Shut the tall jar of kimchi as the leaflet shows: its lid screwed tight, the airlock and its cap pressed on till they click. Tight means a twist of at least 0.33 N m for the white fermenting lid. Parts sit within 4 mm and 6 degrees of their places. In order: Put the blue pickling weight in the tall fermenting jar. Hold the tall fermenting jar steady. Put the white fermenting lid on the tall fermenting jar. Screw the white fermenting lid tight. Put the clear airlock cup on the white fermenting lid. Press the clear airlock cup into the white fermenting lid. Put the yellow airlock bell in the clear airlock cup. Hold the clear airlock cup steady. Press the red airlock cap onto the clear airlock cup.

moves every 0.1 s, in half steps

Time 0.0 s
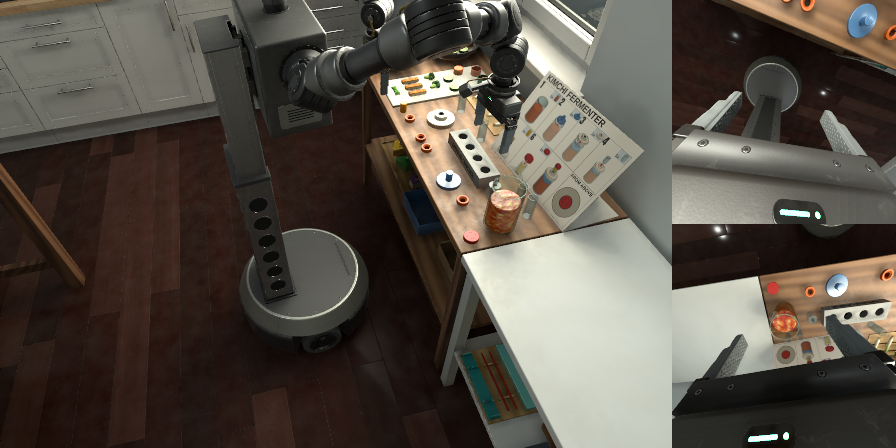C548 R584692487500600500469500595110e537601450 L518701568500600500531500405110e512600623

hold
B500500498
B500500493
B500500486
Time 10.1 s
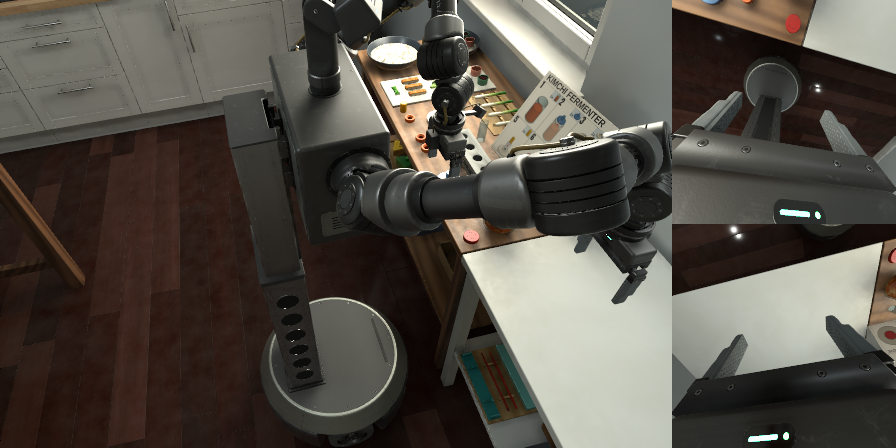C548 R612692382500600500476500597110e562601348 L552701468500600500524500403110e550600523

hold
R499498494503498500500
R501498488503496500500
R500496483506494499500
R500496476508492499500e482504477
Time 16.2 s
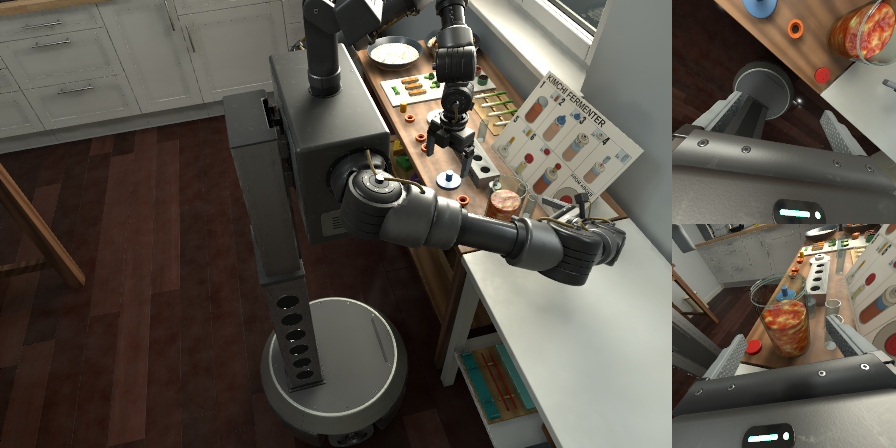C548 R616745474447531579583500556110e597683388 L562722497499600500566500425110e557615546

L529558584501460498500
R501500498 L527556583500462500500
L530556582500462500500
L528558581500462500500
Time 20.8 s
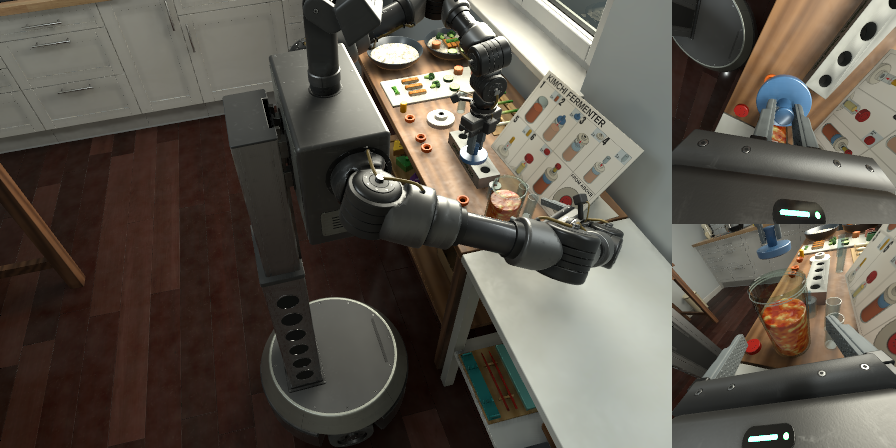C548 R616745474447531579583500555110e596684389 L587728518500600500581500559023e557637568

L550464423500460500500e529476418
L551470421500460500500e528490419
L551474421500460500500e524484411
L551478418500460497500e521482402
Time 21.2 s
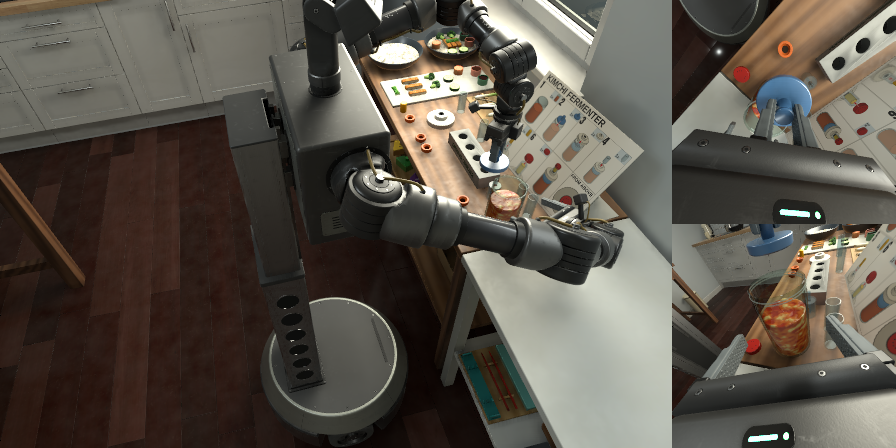C548 R616746474447531579583500555110e596684389 L598723502499600500561501579023e563633550

L549488420500460497500e518496405
L545502426501462498500e518516412
L529524452500468500500e516530440
L515534479498478499500
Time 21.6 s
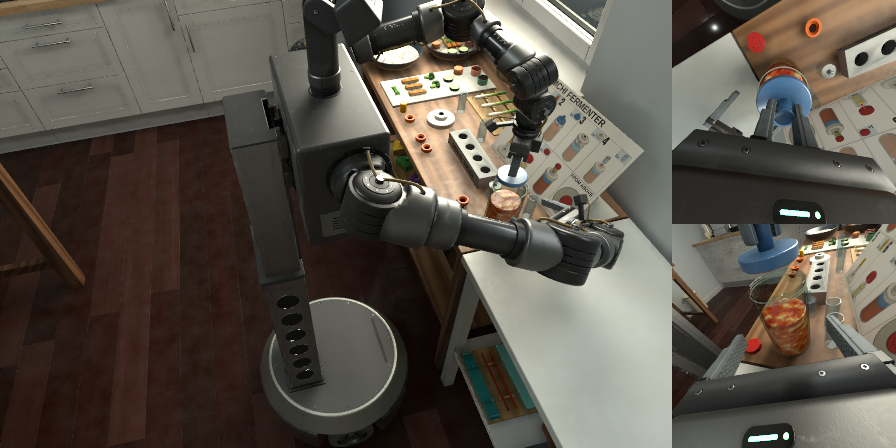C548 R616746474447531579583500555110e596684389 L606725489499600500539500592023e567634533

L504528498498488499500
hold
hold
hold
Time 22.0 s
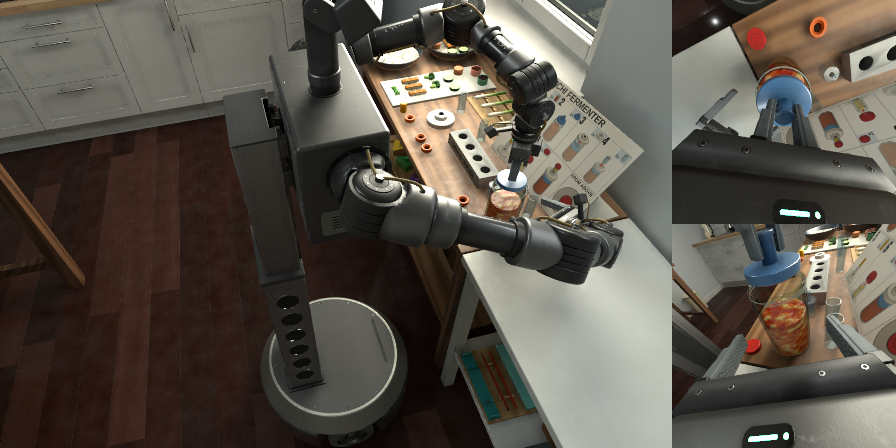C548 R616745474447531579583500555110e596684389 L606727489500600500536500593023e567637533

hold
L500512500
L497526500
L497544500
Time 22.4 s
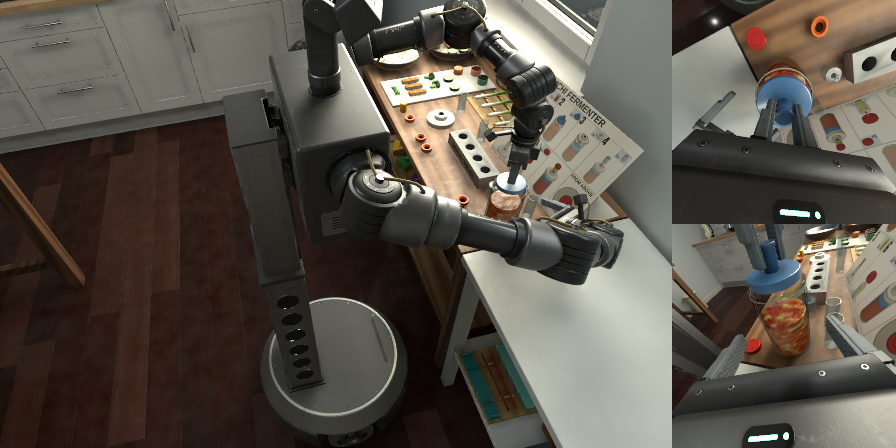C548 R616746474447531579583500555110e596684389 L606731489500600500536500593023e568639533

L497554500
L500556500
L500550500
L500536500
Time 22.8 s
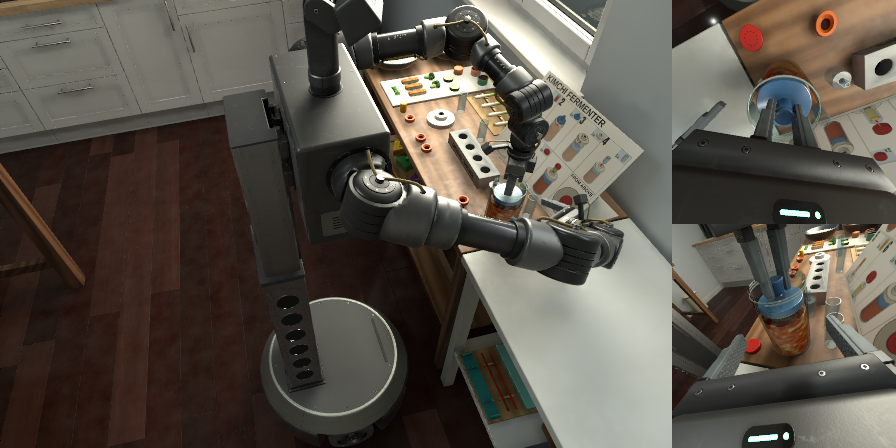C548 R616746474447531579583500555110e596684389 L606742489500600500536500593023e569647532

L497524500
L498510499
hold
L500500500
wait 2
L500502500500500500511
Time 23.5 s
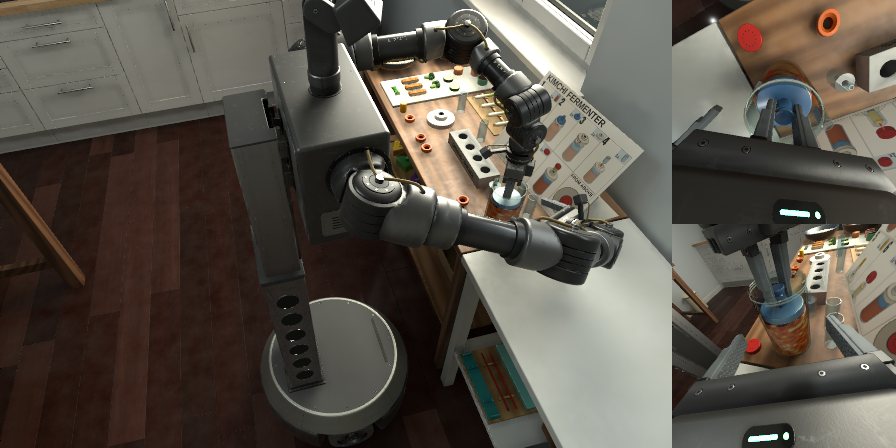C548 R616745474447531579583500555110e596684389 L606744489500600500536500593023e569649532

hold
hold
hold
L500486500500496500500
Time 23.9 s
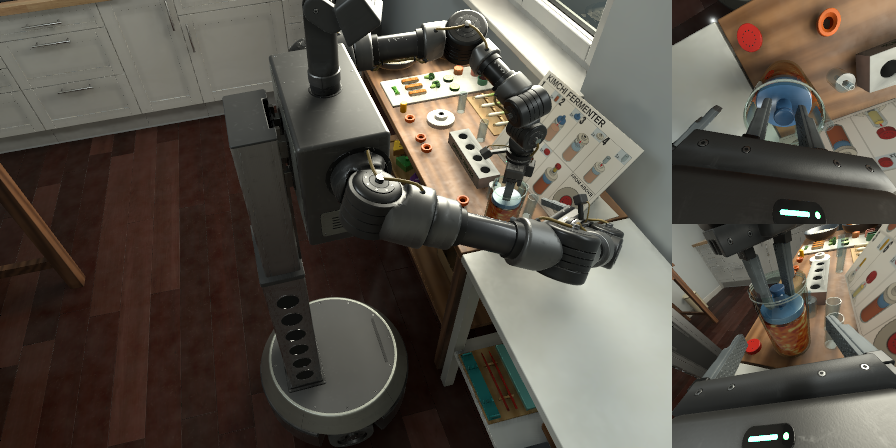C548 R616746474447531579583500555110e596684389 L606744489500600500536500593034e569649531

L499462502500492500500
L498434506500486500500
L497410515500480500500
R493502510 L493406534500476500540e484434540
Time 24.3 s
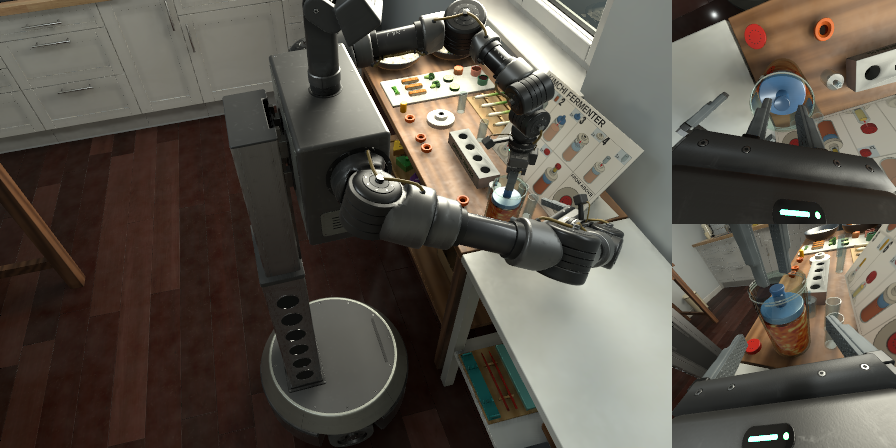C548 R616745474447531579583500555110e596684389 L605733490500600500528500596034e568642534

R484508526 L488422565500476500540e476428561
R475514539 L483454593500476500540e473448579
R473516542 L479482610499474502539e473476594
R474514540 L478508614500474503500
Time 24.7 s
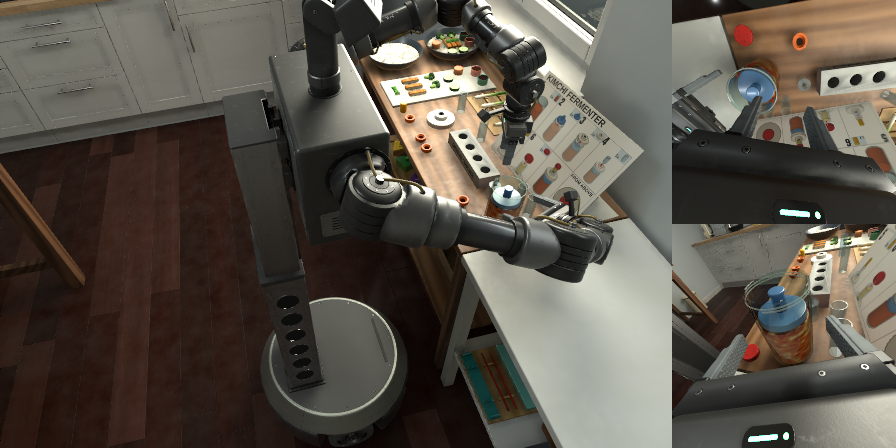C548 R611748480447531579583500555110e596686392 L602722507500600500510500599066e563631550

R477514535 L481520614502476501500
R479514534 L480526611500476500500
R477514533 L480524611500476500500
R477512533 L477526611500474500500
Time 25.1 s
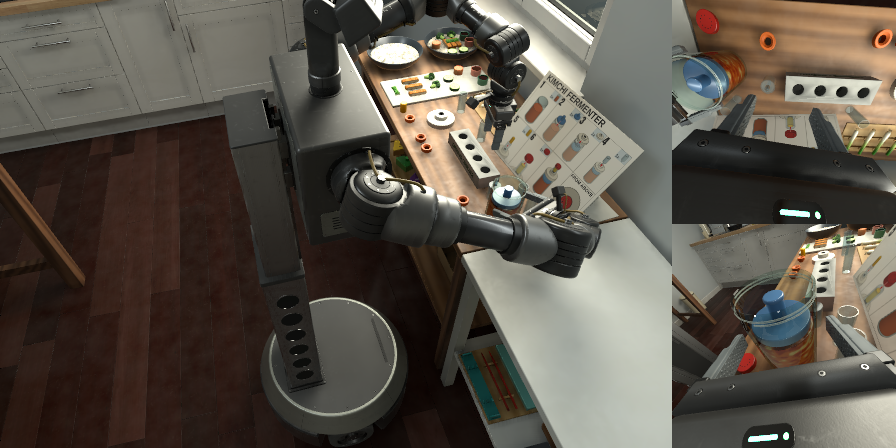C548 R607751487447531579583500555110e596688396 L598726529500600500493500600076e556634569

R478510531 L477526611500474500500
R487508522 L479526610500476500500e458514570
L481524609502476501500
R499502502 L481524609502476501500
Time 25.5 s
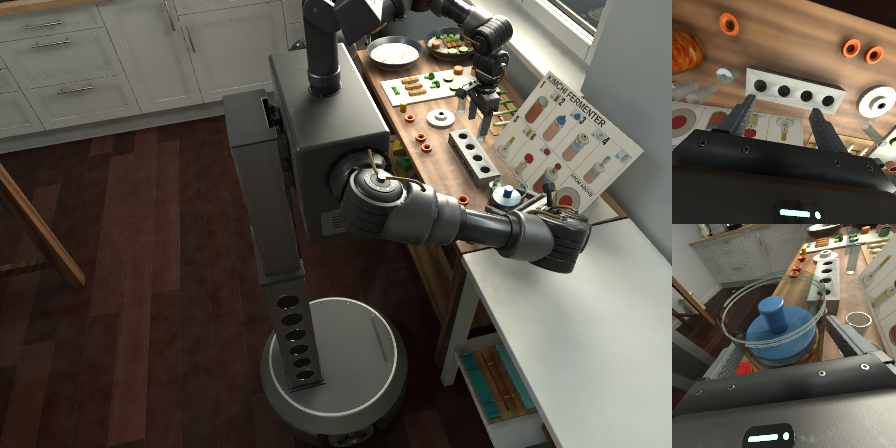C548 R604752492447531579583500555110e595689399 L594731552500600500475500597076e547638584

L480526608500476500500
L479526610500476500500
L479526613500474500500
L479526613501474498500
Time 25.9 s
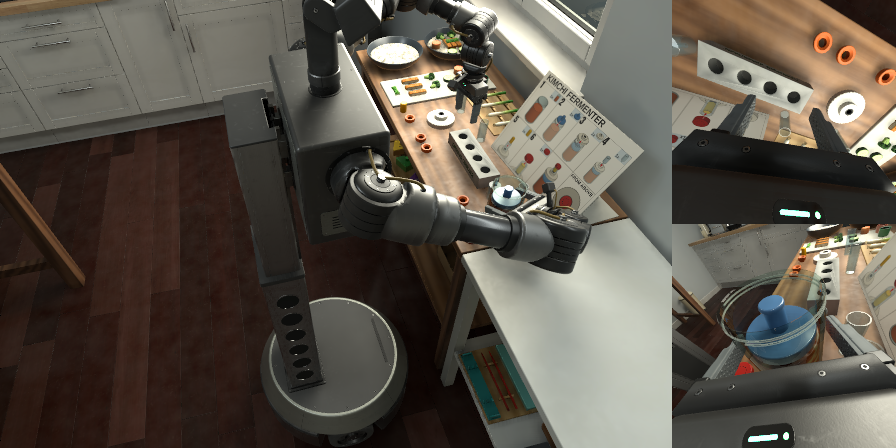C548 R604753492447531579583500555110e595689399 L590737575500600499459500591076e538643595

L479526613501474498500
L479526610502476501500
L479526610502476501500
L481532607500476500500
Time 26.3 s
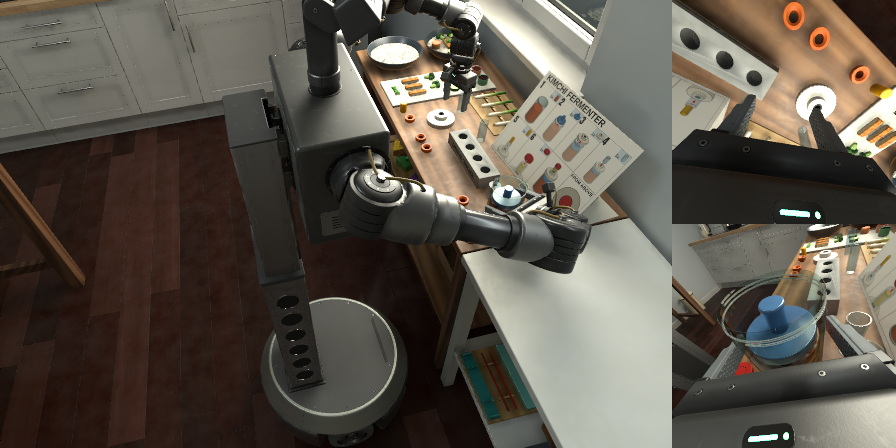C548 R604752492447531579583500555110e595689399 L585742598500600500443500582076e530647602

L482542605501474498500
L483554593501476498500
L486570576502476501500
L491572547500480500500
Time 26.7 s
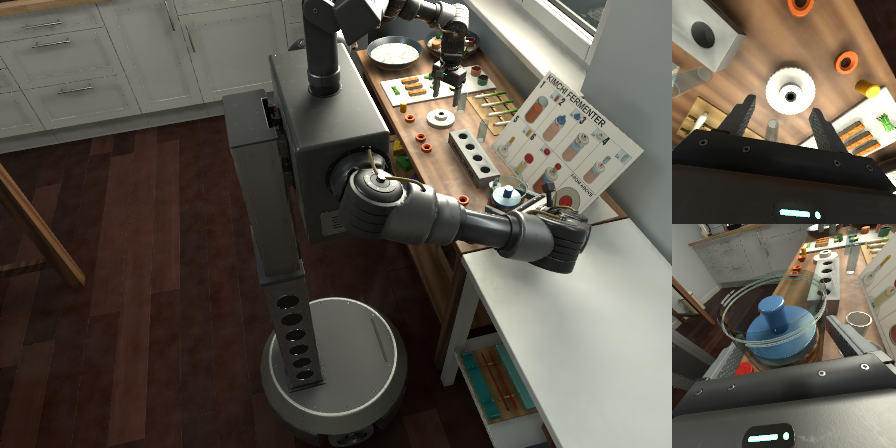C548 R604752492447531579583500555110e595689399 L581753617500600499430500571076e528656604

L498562520501486498500
L499540504501490498500
R498498499
L500502497
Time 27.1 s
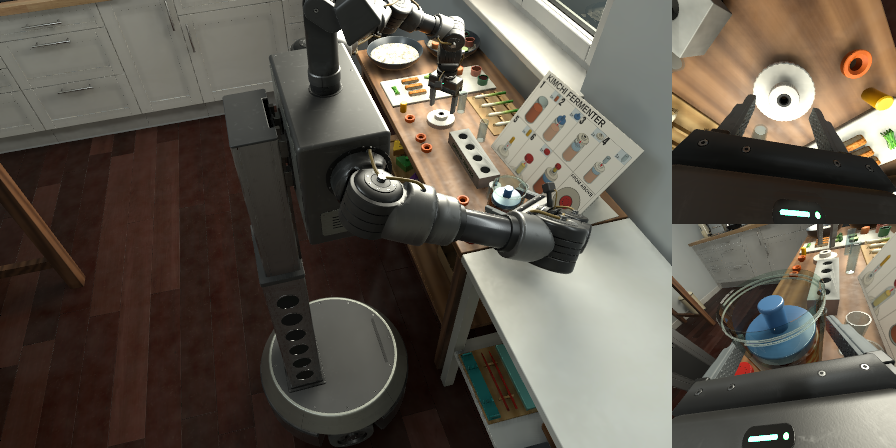C548 R604752492447531579583500555110e595689399 L581762620500600500424500565076e529662603

hold
hold
L500518500
L499538502
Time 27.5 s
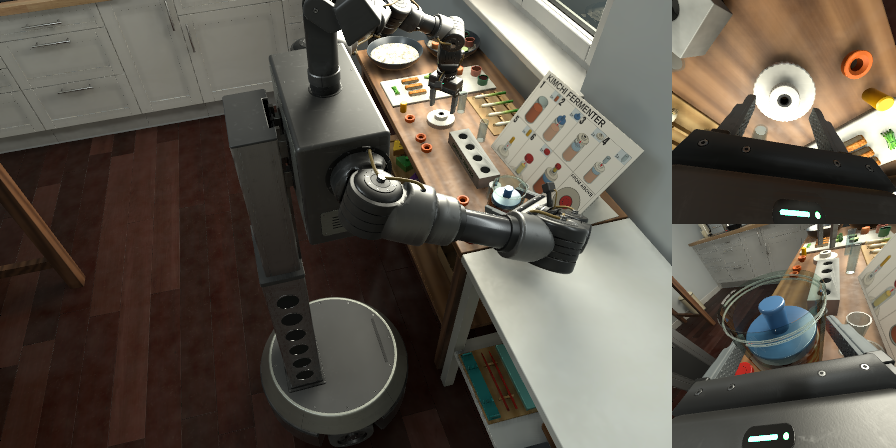C548 R604752492447531579583500555110e595689399 L581763619500600500424500566076e529663603

L499546502
R500500500500500500470 L500538500500500500460
L500524500500500500460
L498508499500500500460
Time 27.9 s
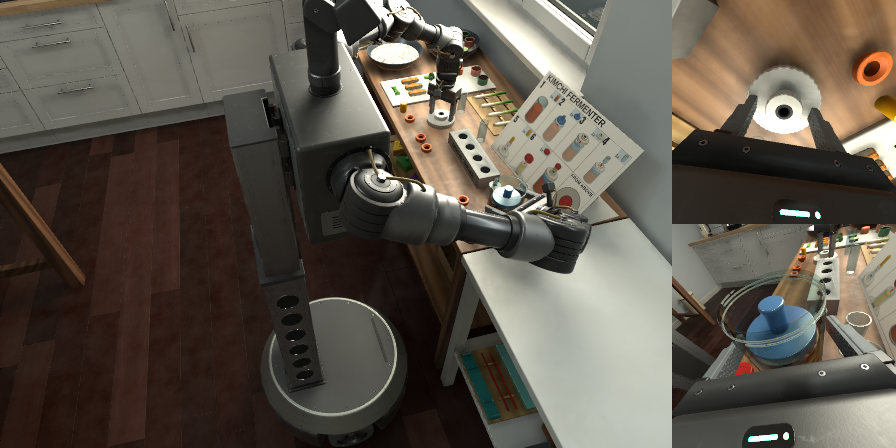C548 R604752492447531579583500555108e595689399 L581771620500600499425500566065e531669601

L500500500500500500466
hold
hold
L500494500
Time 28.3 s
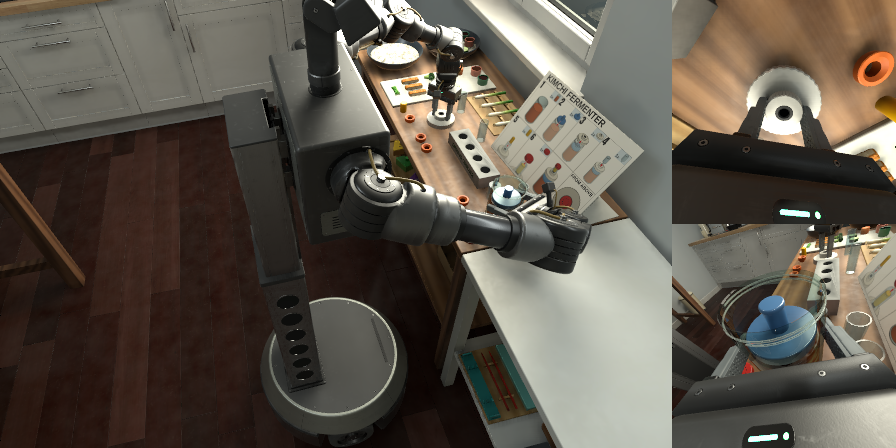C548 R604752492447531579583500555094e595689399 L581771620500600499425500566047e531669601

L500476500501490498500
L498450499501480498500
L500422493500468500500
L503402482499460502500e484436513
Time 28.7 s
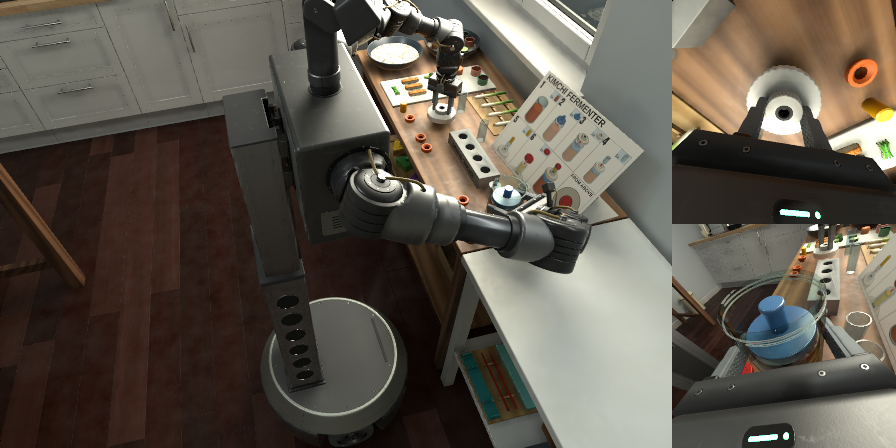C548 R604752492447531579583500555094e595689399 L581762619501600500417501556047e528663604

L508400461499454502500e487440511
L510410441500452503500e491450509
L515428420500452500500e498466499
L518444405500452500500e513466489
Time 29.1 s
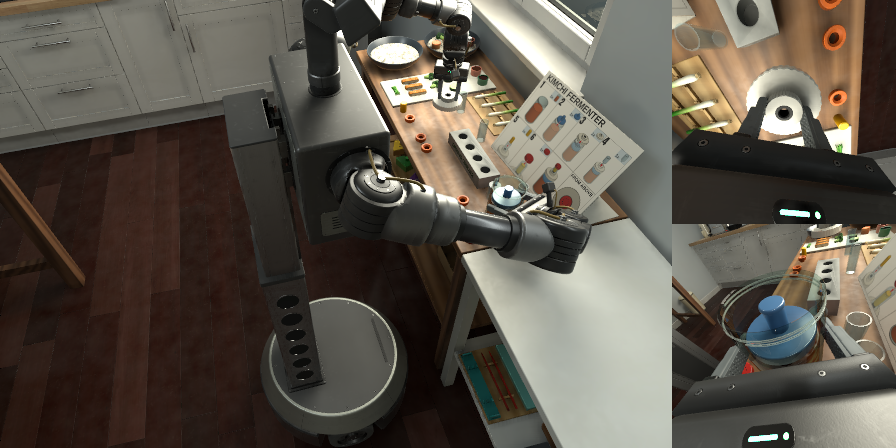C548 R604752492447531579583500555094e596689398 L583744608501600500403501525047e526653605

L518460395499454502500e527472480
L521468390499452502500e533468474
L518480388499452502500e540478467
L520480389500452500500e541472463
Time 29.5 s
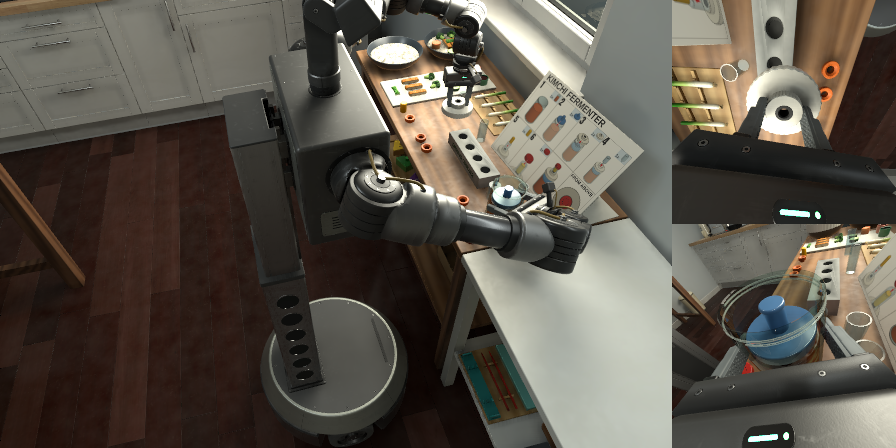C548 R604752492447531579583500555094e595689399 L587737587500600501400500492047e532647601

L521478390498452499500e546472456
L520478389497452500500e549478451
L520478389499452502500e550476447
L520480389500452500500e550480443
